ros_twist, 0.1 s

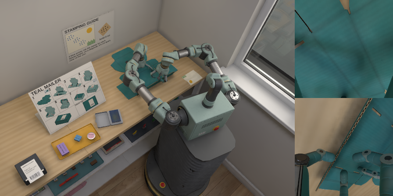R 465 63 910, 17 5 -98, 95 24 18, 40, tips 0 -29 133, 24 14 132, -24 14 132. L 610 153 845, -1 0 -100, 97 26 -1, 142, tips 0 109 127, 95 -56 129, -95 -56 128. Base. Camera -597 836 2360, 51 -34 -79, -43 -90 11

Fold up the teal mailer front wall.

right_twist: {linear: {x: 0.016, y: -0.045, z: 0.056}, angular: {x: 0.10, y: 0.09, z: -0.67}}
right_gripper: {position: 0.040}
right_thumb: {thumb_x: 0.000, thumb_y: 0.000, thumb_z: 0.000}
right_index: {index_x: 0.000, index_y: 0.000, index_z: 0.000}
right_middle: {middle_x: 0.000, middle_y: 0.000, middle_z: 0.000}
left_twist: {linear: {x: -0.005, y: 0.007, z: 0.005}, angular: {x: 0.00, y: 0.00, z: 0.00}}
left_gripper: {position: 0.142}
left_thumb: {thumb_x: 0.000, thumb_y: -0.010, thumb_z: 0.001}
left_index: {index_x: 0.000, index_y: 0.000, index_z: 0.000}
left_middle: {middle_x: 0.000, middle_y: 0.000, middle_z: 0.000}
cmd_vel: {linear: {x: 0.000, y: 0.000}, angular: {z: 0.00}}
